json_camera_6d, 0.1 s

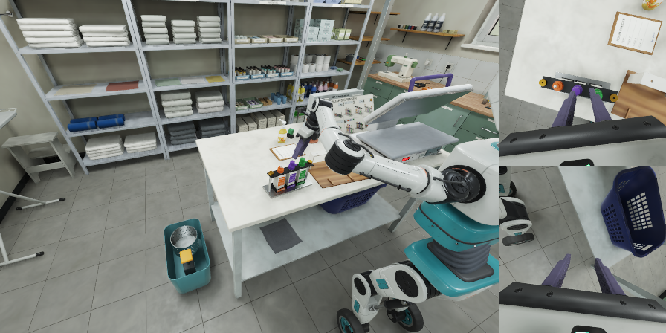R 1087 236 1192, -19 53 83, 19 -81 56, 60. L 230 -57 1001, -21 69 69, 70 -38 60, 34. Base. Camera 1610, 3 -79 -61
{"right": {"position": [1.087, 0.236, 1.192], "rotation": [-0.964, -0.261, -0.052, 0.188, -0.808, 0.559], "gripper": 0.060}, "left": {"position": [0.230, -0.057, 1.001], "rotation": [-0.679, -0.614, 0.401, 0.702, -0.385, 0.599], "gripper": 0.034}, "base": [0.000, 0.000, 0.000]}

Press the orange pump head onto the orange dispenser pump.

{"right": {"position": [1.087, 0.236, 1.192], "rotation": [-0.964, -0.261, -0.052, 0.188, -0.808, 0.558], "gripper": 0.060}, "left": {"position": [0.260, -0.070, 1.011], "rotation": [-0.402, -0.747, 0.530, 0.890, -0.182, 0.418], "gripper": 0.010}, "base": [0.000, 0.000, 0.000]}
